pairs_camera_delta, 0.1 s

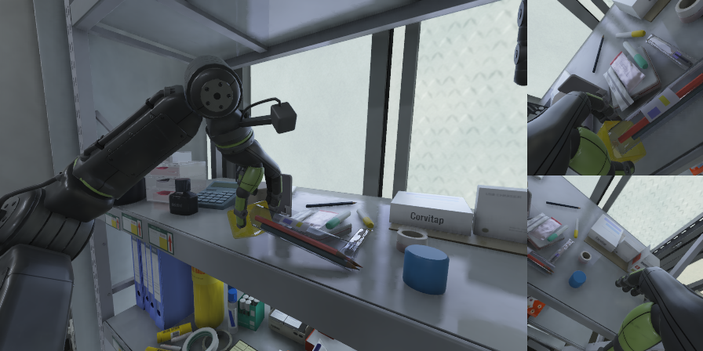R 162 -72 121, 0 99 14, 62 -11 78, 96, tips 15 -12 123, 21 106 124, 4 106 125, -13 107 122, -28 104 102. L -13 70 411, -13 97 23, -62 10 -78, 49, tips 15 -12 124, 24 -76 125, 7 -76 125, -10 -43 56, -22 -41 51. Camera 1496, 0 -99 -14

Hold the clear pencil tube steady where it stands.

R: position x=+0 y=+0 z=+0 rotation rx=+0.1 ry=+0.0 rz=+0.0 | L: position x=+0 y=-3 z=+0 rotation rx=-1.4 ry=+0.2 rz=-2.0 grip=-14 thumb thumb_x=+1 thumb_y=-18 thumb_z=-2 index index_x=-1 index_y=+8 index_z=-1 middle middle_x=+0 middle_y=+10 middle_z=-3 ring ring_x=+0 ring_y=+1 ring_z=+0 little little_x=+1 little_y=+1 little_z=+1
